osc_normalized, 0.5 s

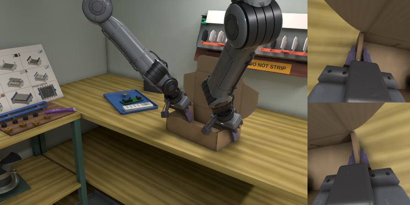R 308 -72 24, 52 13 -84, 23 -97 -1, 13. L 260 148 31, 58 13 -81, 24 -97 2, 22. Base. Camera -419 -751 512, 47 81 -35, 87 -50 0

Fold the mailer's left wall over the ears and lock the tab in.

[0.000, 0.000, 0.000, 0.000, 0.000, 0.000, 0.82, -0.010, 0.029, 0.007, -0.003, 0.002, -0.004, 0.82, 0.000, 0.000, 0.000]
